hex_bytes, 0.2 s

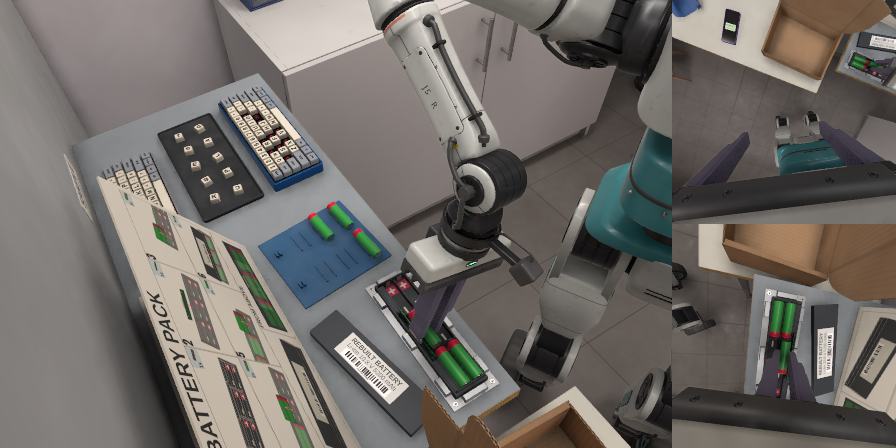R 72 687 377, -23 96 -13, -84 -26 -47, 15. L 471 393 268, 0 100 0, -85 0 52, 128. Base. Camera 719, -6 77 64, 100 8 0

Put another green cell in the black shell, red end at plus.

800800800800800800C30800800800800800800000800800800
